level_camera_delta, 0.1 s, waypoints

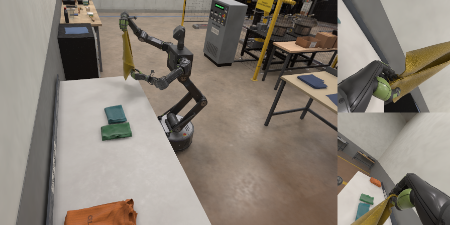R -338 610 2089, 7 74 -67, 7 -68 -73, 0, tips 13 38 123, 19 48 125, 2 46 125, -13 47 122, -27 49 110. L -264 988 2071, -64 -24 73, 76 0 66, 26, tips 15 -26 124, 21 -68 126, 4 -68 125, -12 -68 121, -28 -70 110. Base. Camera 2001, 5 58 81, 100 -8 0

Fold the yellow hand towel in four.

R500500500500500500500t505520492i500486494m502494496r500500500l500500500 L500501500500499499501t500500500i501500499m500501500r500500500l500500500 B500500500
